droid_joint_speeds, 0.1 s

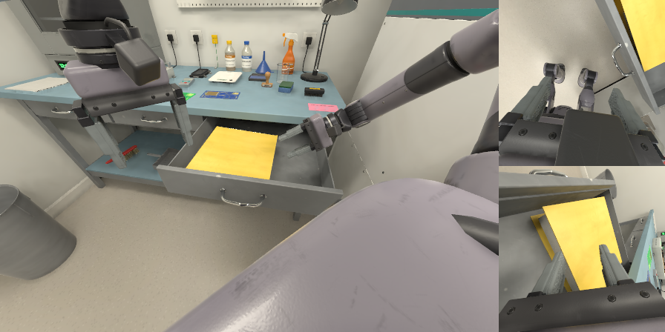R joints -22 130 -28 103 -141 -50 -26, 424 -395 879, 50 68 -54, 52 26 81, 54. L joints 120 -2 -91 71 -61 98 -106, 401 -47 1032, 0 0 -100, 0 -100 0, 94. Torso joints 264. Camera 127 -47 1194, 61 -42 -67, -56 -83 0

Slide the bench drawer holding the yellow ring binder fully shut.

[0.06, 0.19, -0.22, 0.24, 0.00, -0.44, 0.46, 0.86, 0.00, 0.00, 0.00, 0.01, 0.00, 0.00, 0.00, 0.00, 0.000]
